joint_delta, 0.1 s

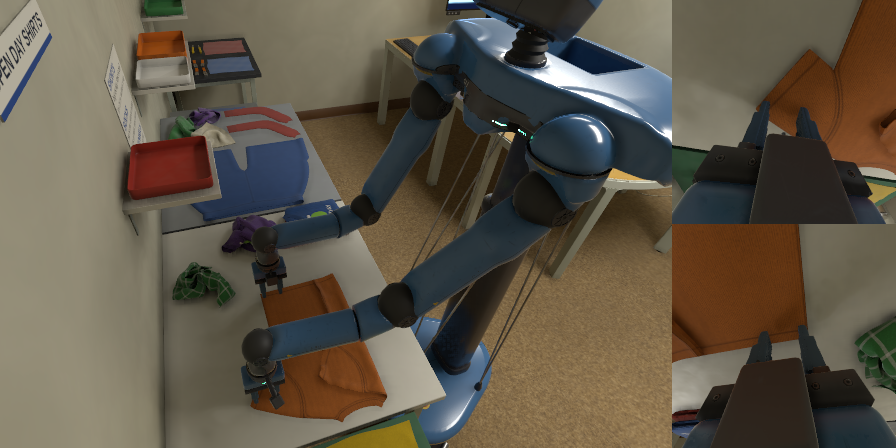R joints -7 22 76 0 -98 -82, 569 -152 28, 1 0 -100, 100 -1 1, 40. L joints -6 39 48 0 -85 -85, 656 160 26, 3 0 -100, -100 1 -3, 40. Torso joints 681. Base. Camera 659 623 1023, -26 -68 -68, -94 33 3

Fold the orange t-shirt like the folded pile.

R501512474500512499500 L501559384501536499500 B500500500
